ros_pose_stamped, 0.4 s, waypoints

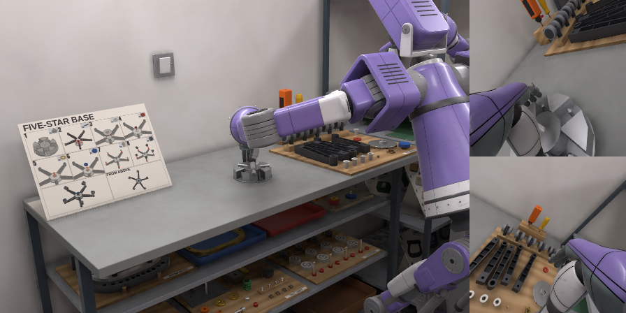R 396 -139 322, 0 0 -100, 100 0 0, 96, tips 15 -12 123, 21 106 124, 4 106 125, -13 107 122. L 513 339 20, -1 1 -100, -90 43 1, 96, tips 16 37 106, 21 -125 110, 4 -125 113, -13 -123 111. Base. Camera -987 1086 582, 87 -39 -29, -42 -91 -4
right_pose: {position: {x: 0.3962, y: -0.1391, z: 0.3216}, orientation: {x: 0.707, y: 0.707, z: 0.000, w: 0.000}}
right_gripper: {position: 0.0960}
right_thumb: {thumb_x: 0.0149, thumb_y: -0.0120, thumb_z: 0.1231}
right_index: {index_x: 0.0211, index_y: 0.1056, index_z: 0.1242}
right_middle: {middle_x: 0.0039, middle_y: 0.1063, middle_z: 0.1253}
right_ring: {ring_x: -0.0126, ring_y: 0.1067, ring_z: 0.1216}
left_pose: {position: {x: 0.5135, y: 0.3391, z: 0.0198}, orientation: {x: 0.535, y: -0.845, z: -0.007, w: 0.001}}
left_gripper: {position: 0.0960}
left_thumb: {thumb_x: 0.0156, thumb_y: 0.0370, thumb_z: 0.1060}
left_index: {index_x: 0.0213, index_y: -0.1254, index_z: 0.1103}
left_middle: {middle_x: 0.0036, middle_y: -0.1248, middle_z: 0.1127}
left_ring: {ring_x: -0.0127, ring_y: -0.1230, ring_z: 0.1106}
base: {forward: 0.0000, left: 0.0000, turn_left: 0.000}

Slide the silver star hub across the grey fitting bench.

right_pose: {position: {x: 0.3964, y: -0.1390, z: 0.3215}, orientation: {x: 0.707, y: 0.707, z: 0.000, w: 0.000}}
left_pose: {position: {x: 0.5134, y: 0.3391, z: 0.0288}, orientation: {x: 0.535, y: -0.845, z: -0.005, w: 0.000}}
left_thumb: {thumb_x: 0.0148, thumb_y: 0.0368, thumb_z: 0.1063}
left_index: {index_x: 0.0212, index_y: -0.1289, index_z: 0.1069}
left_middle: {middle_x: 0.0036, middle_y: -0.1301, middle_z: 0.1080}
left_ring: {ring_x: -0.0127, ring_y: -0.1310, ring_z: 0.1045}
